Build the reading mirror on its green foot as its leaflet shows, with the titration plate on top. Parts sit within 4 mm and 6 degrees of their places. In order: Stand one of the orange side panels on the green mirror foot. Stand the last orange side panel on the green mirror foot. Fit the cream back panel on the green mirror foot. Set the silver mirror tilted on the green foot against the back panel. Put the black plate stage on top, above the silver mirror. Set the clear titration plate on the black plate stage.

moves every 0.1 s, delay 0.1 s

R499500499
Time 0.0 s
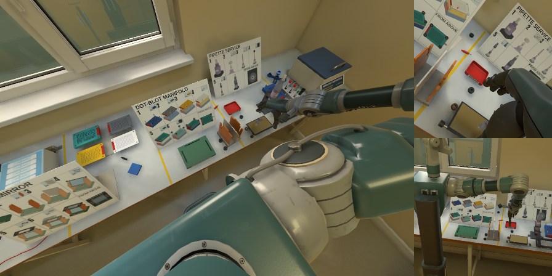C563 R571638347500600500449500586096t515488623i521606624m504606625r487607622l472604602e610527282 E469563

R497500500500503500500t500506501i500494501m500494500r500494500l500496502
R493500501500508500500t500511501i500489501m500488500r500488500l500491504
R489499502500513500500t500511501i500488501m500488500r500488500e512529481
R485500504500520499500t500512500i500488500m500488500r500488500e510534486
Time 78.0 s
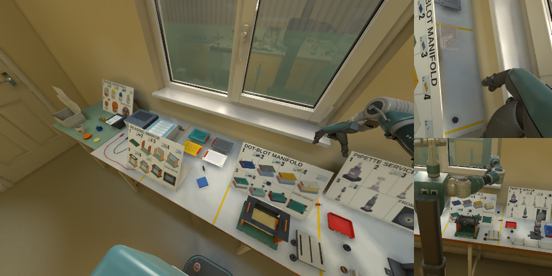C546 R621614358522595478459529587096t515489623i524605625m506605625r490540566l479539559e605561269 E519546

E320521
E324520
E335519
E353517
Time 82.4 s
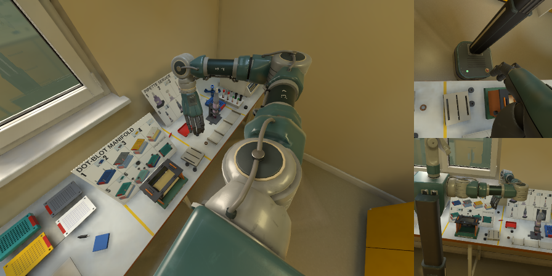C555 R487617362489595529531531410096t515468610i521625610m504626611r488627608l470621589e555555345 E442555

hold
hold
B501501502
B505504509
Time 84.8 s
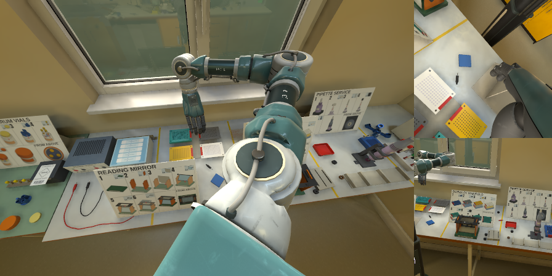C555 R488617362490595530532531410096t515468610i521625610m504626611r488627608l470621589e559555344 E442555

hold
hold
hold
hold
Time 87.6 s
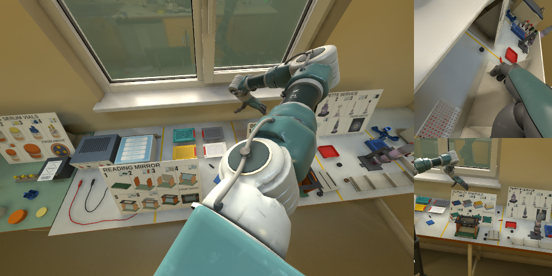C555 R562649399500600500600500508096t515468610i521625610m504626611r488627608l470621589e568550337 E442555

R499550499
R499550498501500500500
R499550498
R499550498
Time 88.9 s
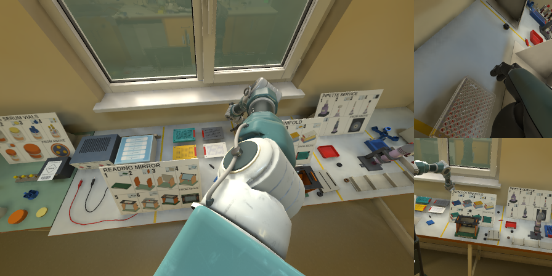C555 R562690399500600500600500508096t515468610i521625610m504626611r488627608l470621589e544576345 E442555

hold
R500498498
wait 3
R504505500
R508511501
R508516501500501500500
R506516500
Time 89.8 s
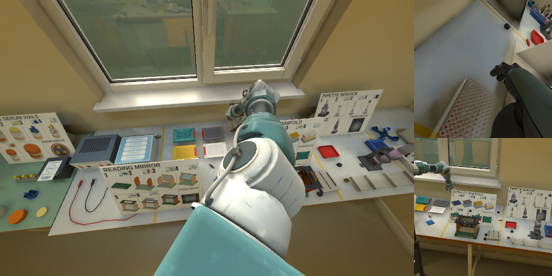C555 R564693400500600500600500508096t515468610i521625610m504626611r488627608l470621589e542581345 E442555

R503516499
R502513498
R500507497
hold
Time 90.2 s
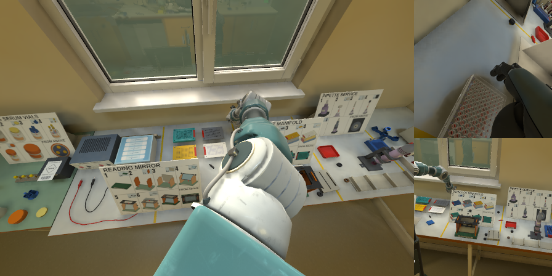C555 R566699400500600500600500507096t515468610i521625610m504626611r488627608l470621589e539588343 E442555

R500498498
Rt500502502i500499501m500498502r500497502l501497503
Rt500505504i500497503m500496504r500495504l501495505
Rm500495504r500495504l501495505
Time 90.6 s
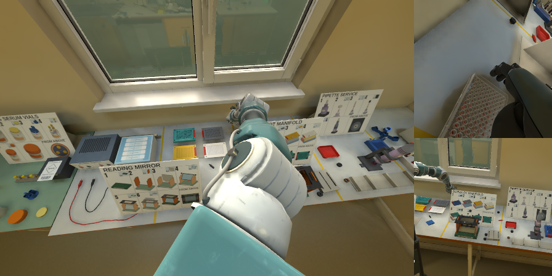C555 R566699400500600500600500507096t515470612i521624612m504625613r488624610l471617592e538589342 E442555

Ri500496503m500495504r500495504l500495505
Rt500502501i500495504m500495504r500495504l500495504
Rm500495504r500495504l500495504
Rt500502501i500496503m500495503r500495504l500496503
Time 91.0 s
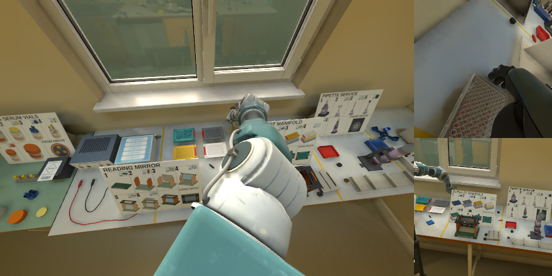C555 R566699400500600500600500507096t516473615i521620615m504619618r488619615l472611597e538589342 E442555

Rt500503502i500495503m500494503r500494504l500496503
Rt500504502i500495503m500495503r500493504l500494504
Rt500505503i500495503m500495503r500493503l500494504
Rt499501501i500496503m500501500r500498500
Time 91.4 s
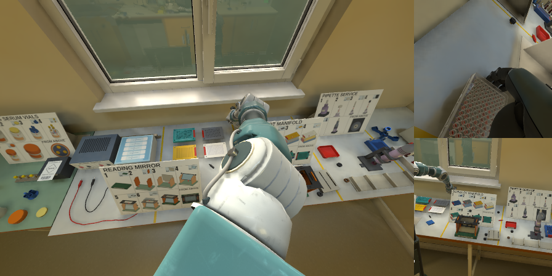C555 R566699400500600500600500507096t516477617i521614619m504613622r488612619l472605602e538589343 E442555

Rt499502501i500501500m500499500r500498501l500502499
Rt499506502i500499500m500498500
Rt499509503i500496501m500496501
Rt499510504i500494502r500495501
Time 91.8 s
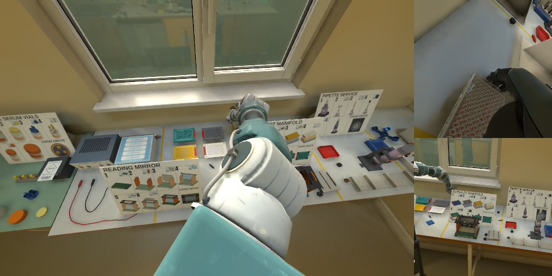C555 R566699401500600500600500507096t516479618i521614619m504613622r487613619l471605602e538589343 E442555

Rt499508503m500495501r500494502
hold
Rt498508502r501495501
hold
R500498498500500499500
R500495497
R500491497t497506502r500496501
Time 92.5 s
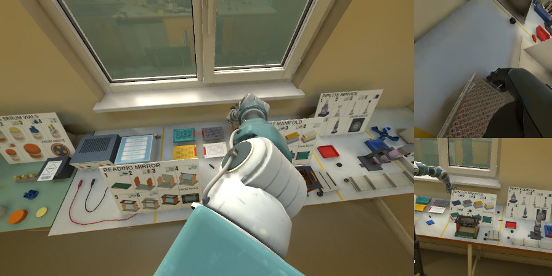C555 R566699401500600500600500508096t517479618i521614619m504613622r488613619l471606602e538589343 E442555

R501488496
R501489496
R500492497
hold
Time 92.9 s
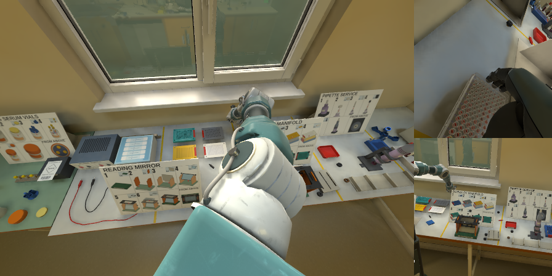C555 R566696400501600500600499507096t516479618i521614619m504613622r487613618l471606602e541584344 E442555

R500497498
hold
R500498498
hold
R500497497t497506502r501496501
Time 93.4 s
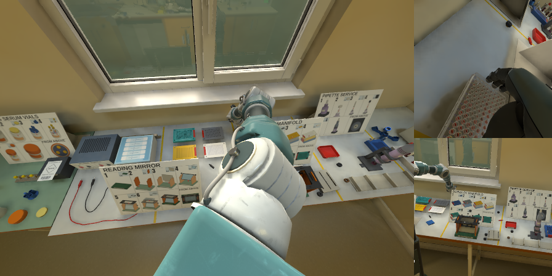C555 R566695400501600500600499507096t516479618i521614619m504613622r487613618l471606602e541583344 E442555

R500489496
R501478495
R501465495
R501455496
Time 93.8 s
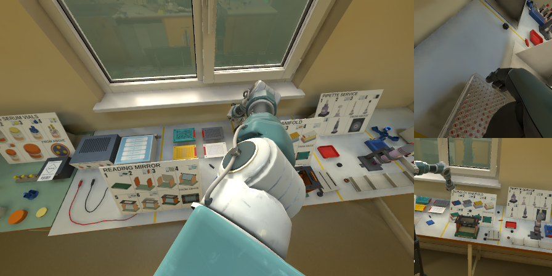C555 R566690399501600500600499507096t515478618i521613620m504613622r488612618l471606602e544578345 E442555

R501444497
R501437498
R501434498
R500434498t499506501
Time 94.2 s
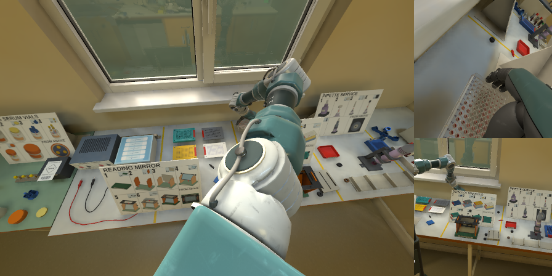C555 R566667398501600500600499507096t515478618i521613620m504613622r488612618l471606602e557561343 E442555

R500433499
R501434499e527478480
R501438499e523484481
R500445498e517489485
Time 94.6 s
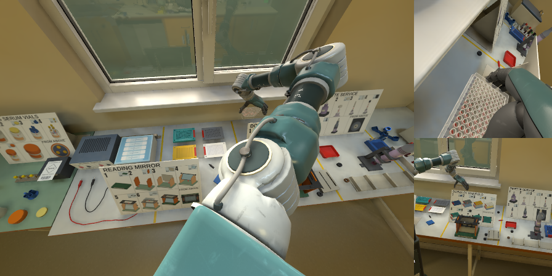C555 R566637398501600500600499508096t516479618i521613620m504613622r488612618l471606602e573546333 E442555

R500458499
R499471499499500500500
R499485499
R499495499
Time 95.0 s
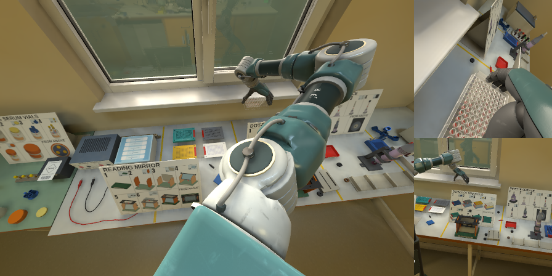C555 R566625398501600500600499508096t516479618i521613620m504613622r488612618l471606602e576543329 E442555

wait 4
R499500499
hold
R499500499
hold
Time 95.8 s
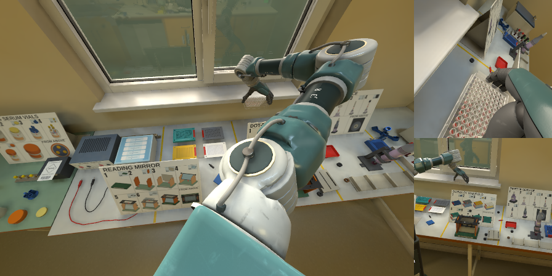C555 R566625398500600500600500508096t516479618i521613620m504613622r488612618l471606602e576543329 E442555

Ri499496501m501494501r500496502
hold
B499502496
Ri500496502r500494502 B496508485
B492518469
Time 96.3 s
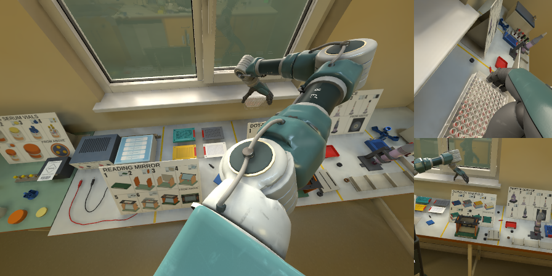C555 R566625398501600499600500508096t516479618i521614619m504613622r487612619l471606602e576543329 E442555

B488528452
B486537439
B484542429
B484544425
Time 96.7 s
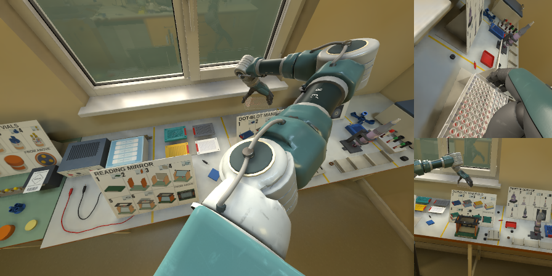C555 R566625397501600499600499508096t516479618i521614620m504613622r487612619l471606602e576543327 E442555

B484544426
B485541431
B486536439
B489528450
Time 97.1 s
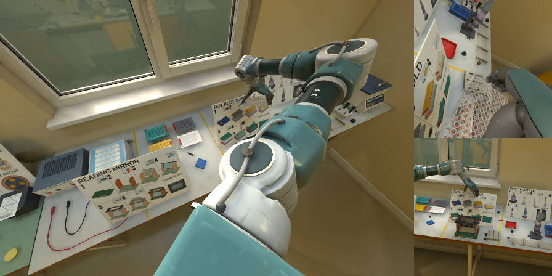C555 R566624398500600500600500508096t516479618i521614620m504613622r487612619l471606602e575543330 E442555

B492520465
B496510483
hold
hold
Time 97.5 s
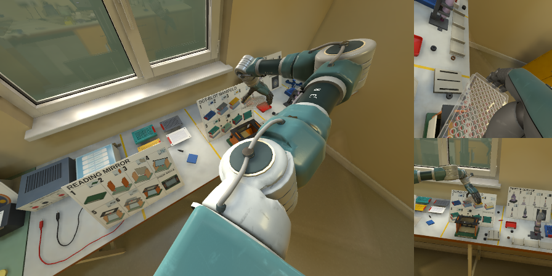C555 R566624399500600500600500508096t516479618i521614620m504613622r487612619l471606602e575543331 E442555

hold
hold
hold
hold
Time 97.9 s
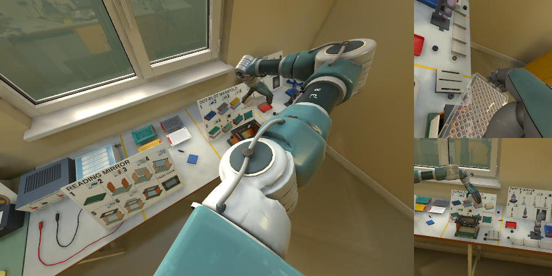C555 R566625398501600499600500508096t516479618i521614620m504613622r487612619l471606602e576543329 E442555

hold
hold
hold
hold
